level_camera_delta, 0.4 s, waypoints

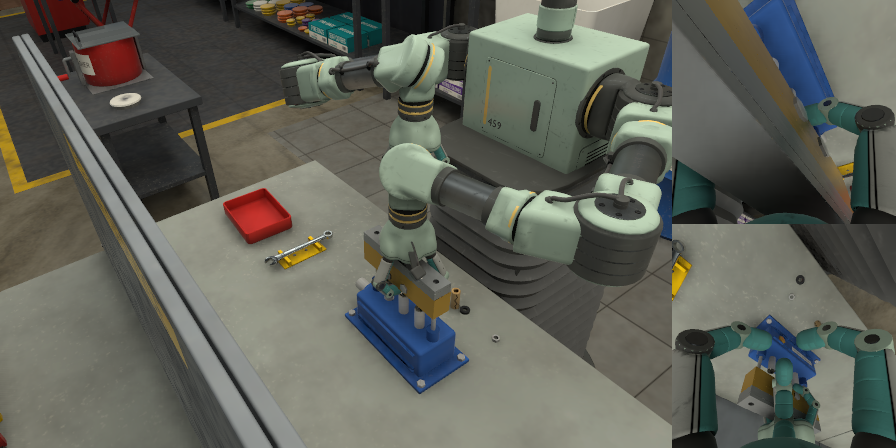R 108 559 840, 0 100 0, 75 0 -66, 27, tips 0 -21 133, 19 11 133, -18 11 132. L 78 649 665, 1 100 1, -84 1 -55, 28, tips 0 22 132, 19 -12 132, -19 -11 132. Base. Camera 777, -4 60 80, 100 7 0

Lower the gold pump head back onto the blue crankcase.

R500500500500500500499t500500500i500500500m501500500 L498494500499500501485t500497497i500506496m501506496 B500500500
